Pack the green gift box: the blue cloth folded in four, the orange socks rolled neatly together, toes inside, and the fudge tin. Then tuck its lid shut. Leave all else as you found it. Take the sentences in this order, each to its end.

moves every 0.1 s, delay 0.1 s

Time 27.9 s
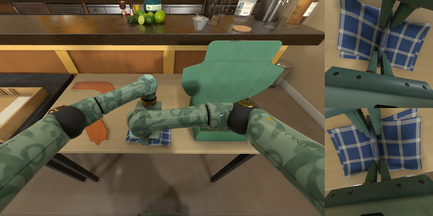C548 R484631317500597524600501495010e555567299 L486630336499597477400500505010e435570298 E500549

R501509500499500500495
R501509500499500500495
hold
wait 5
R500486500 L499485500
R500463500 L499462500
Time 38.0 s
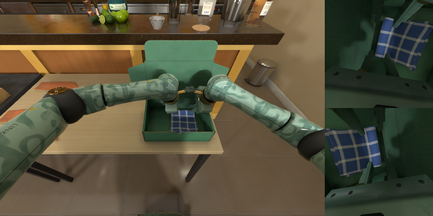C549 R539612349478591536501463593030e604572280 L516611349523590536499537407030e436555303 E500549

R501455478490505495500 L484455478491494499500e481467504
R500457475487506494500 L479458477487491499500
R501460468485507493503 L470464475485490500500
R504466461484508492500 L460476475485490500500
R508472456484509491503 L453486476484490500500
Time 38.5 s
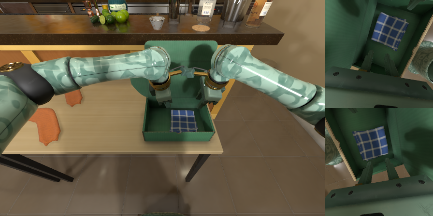C549 R539591334491598517510484598033e605553287 L502592337520596520514517403030e422541303 E500549

R510478452483508492500 L449491476484489500500
R509485461486506494500 L463494479483484492504
R506493480 L488496484481476479500
R502498494497501498500 L503496490479468471505
R500500499 L502493497479465470500
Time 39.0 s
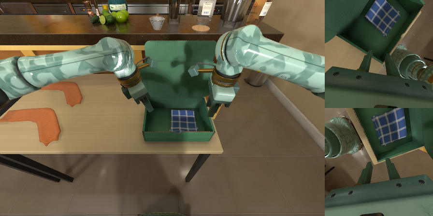C549 R542584319500600500518499598036e607542287 L489588328547588499552472419039e402543295 E500549

L494488502479464470504
L486485507479463471500
L476484511479463472505
L467483515478462472500
L457482517478462472504
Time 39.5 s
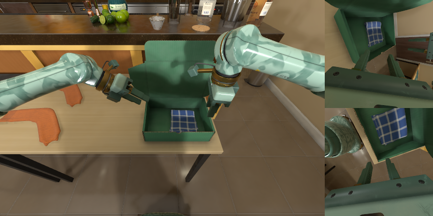C549 R543584319500600500518500598036e607541288 L480581332579560513561425475048e382552278 E500549

L448480517479462472500
L440477516480462473505
L435474513481463473500
L433469510483464473504
L435464506486466474500
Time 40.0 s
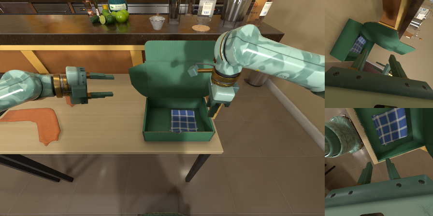C549 R543584319500600500518500598036e607541288 L448568341579530553512407535061e366548251 E500549

L443454502488470472505
L457442500490475470500
L476445499492482473504
L496458498495491480500
L510471498497497485500
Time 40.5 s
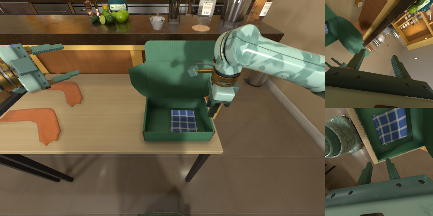C549 R543584319500600500518500598036e607541288 L430542341562508578452425546070e361538235 E500549

L514475498498499487500
L514475497498500488500
L513477497498500489500
L508486498
hold
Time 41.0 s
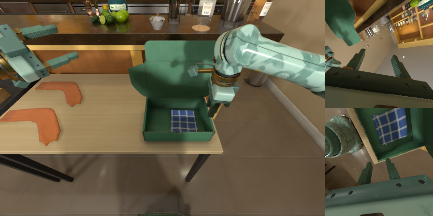C549 R542584319500600500518500598036e607541288 L436532340563500577441436549070e362538237 E500549

hold
hold
L500500499500500500500
B500503500
B501509500
B502516500
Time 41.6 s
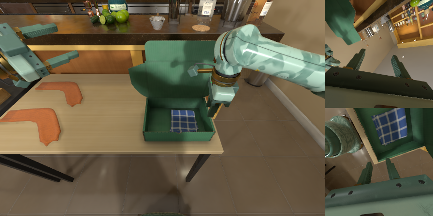C549 R542584319500600500518500598036e606541288 L436532340563500577441436548070e361538237 E500549

L498500500 B502521500
B503527500
B503532500
B504538500
B504543501
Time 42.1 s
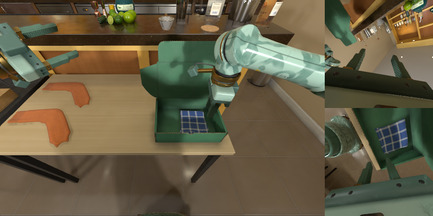C549 R542584319500600500518500598036e606541288 L436532340563500577441436549070e361538237 E500549

B505547500
B505551500
B505554500
B506558500
B506562500
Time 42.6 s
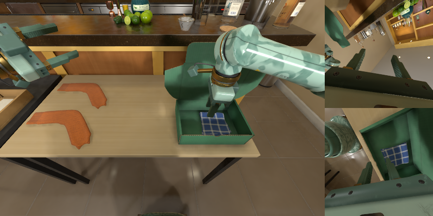C549 R542584319500600500518500598036e606541288 L436532340563500577441436548070e361538237 E500549

B506563501
B507565500
B507566500
B507568500
B507567501
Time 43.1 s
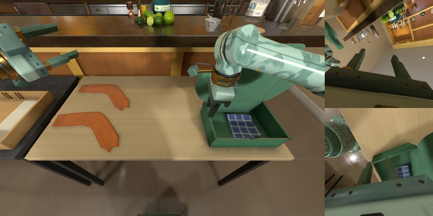C549 R543584319500600500518500598036e607541288 L436532340563500577441436549070e362538237 E500549

B506567501
B506566500
B507564500
B507561500
B506559500
